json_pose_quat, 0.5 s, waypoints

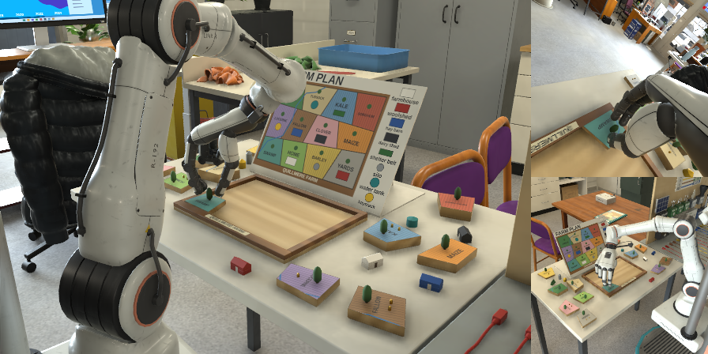R 423 324 854, -7 7 -99, -55 83 10, 23, tips 21 44 177, 33 89 178, 9 89 178, -14 57 94, -30 56 84. Base. Camera -162 -589 1284, 59 72 -35, 77 -64 -1
{"arm": {"position": [0.423, 0.324, 0.854], "rotation": [0.024, 0.291, -0.955, -0.045], "gripper": 0.023, "thumb": [0.021, 0.044, 0.177], "index": [0.033, 0.089, 0.178], "middle": [0.009, 0.089, 0.178], "ring": [-0.014, 0.057, 0.094], "little": [-0.030, 0.056, 0.084]}, "base": [0.000, 0.000, 0.000]}

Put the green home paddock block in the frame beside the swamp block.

{"arm": {"position": [0.424, 0.377, 0.887], "rotation": [0.022, 0.368, -0.928, -0.042], "ring": [-0.014, 0.057, 0.093], "little": [-0.030, 0.055, 0.084]}}
